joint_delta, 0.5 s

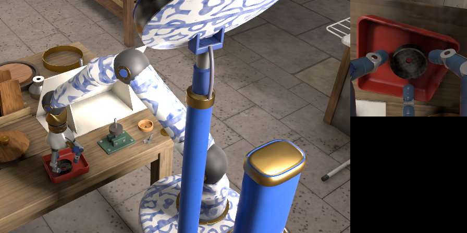R joints -24 42 10 92 -10 47 -32, 497 257 839, 0 -1 -100, 35 94 -1, 63, tips 0 -39 146, 34 20 146, -34 20 146. Torso joints 497. Base. Camera -637 643 1968, 63 -47 -62, -57 -82 4

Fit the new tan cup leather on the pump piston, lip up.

R533358507543530535510501t500500500i499500500m499500500 B500500500
